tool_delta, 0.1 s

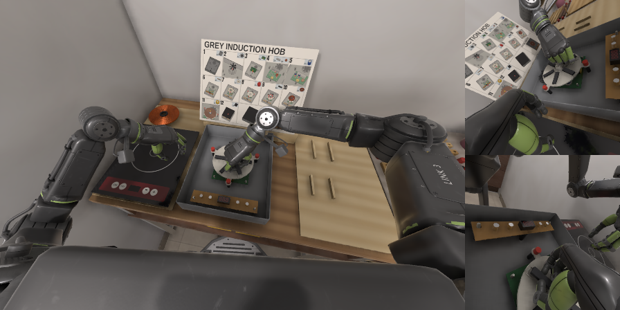R 18 499 287, 0 100 1, -90 0 -43, 3, tips 18 33 106, 18 58 108, 6 45 63, -10 42 56, -22 42 51. L -204 441 314, 2 100 3, -83 3 -55, 37, tips 15 -21 124, 23 -73 125, 7 -72 125, -10 -40 66, -22 -39 60. Base. Head 3 55. Camera 549, 0 82 57, 100 0 0

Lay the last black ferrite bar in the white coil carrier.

R501501504500500500497t500505497i501493497m500500500r500500500l500500500 L500500500500500500499t500500500i500499500m500500500r500500500l500500500 B500500500
